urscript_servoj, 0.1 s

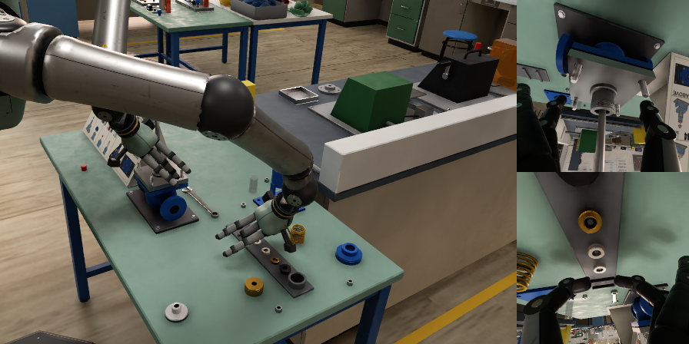R joints 83 41 -127 68 -34 36 -50, 571 -273 34, -6 50 -87, -100 1 8, 30, tips 0 -25 129, 23 102 129, 0 23 131, -23 103 129. L joints 104 -15 -128 117 -71 -27 144, 433 -3 139, 53 9 -84, -19 98 -2, 114, tips 0 68 148, 23 -100 131, 0 -64 150, -23 -100 131. Torso joints 784. Base. Camera -8 -1040 778, 51 70 -50, 83 -56 7
servoj([1.4530, 0.7212, -2.2152, 1.1812, -0.5947, 0.6304, -0.8781]) # right
rq_move(195) # right
set_thumb([0.000, -0.025, 0.129]) # right
set_index([0.023, 0.102, 0.129]) # right
set_middle([0.000, 0.023, 0.131]) # right
set_ring([-0.023, 0.103, 0.129]) # right
servoj([1.8236, -0.2583, -2.2392, 2.0440, -1.2455, -0.4736, 2.5092]) # left
rq_move(25) # left
set_thumb([0.000, 0.068, 0.148]) # left
set_index([0.023, -0.100, 0.131]) # left
set_middle([0.000, -0.064, 0.150]) # left
set_ring([-0.023, -0.100, 0.131]) # left
set_torso([0.784])
set_base([0.000, 0.000, 0.0000])

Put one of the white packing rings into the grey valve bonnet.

servoj([1.4536, 0.7222, -2.2152, 1.1820, -0.5950, 0.6301, -0.8782]) # right
rq_move(196) # right
set_ring([-0.023, 0.102, 0.129]) # right
servoj([1.8240, -0.2585, -2.2382, 2.0444, -1.2460, -0.4725, 2.5097]) # left
rq_move(0) # left
set_thumb([0.000, 0.076, 0.145]) # left
set_index([0.023, -0.103, 0.129]) # left
set_middle([0.000, -0.073, 0.147]) # left
set_ring([-0.023, -0.103, 0.129]) # left
set_base([0.000, 0.000, 0.0003])
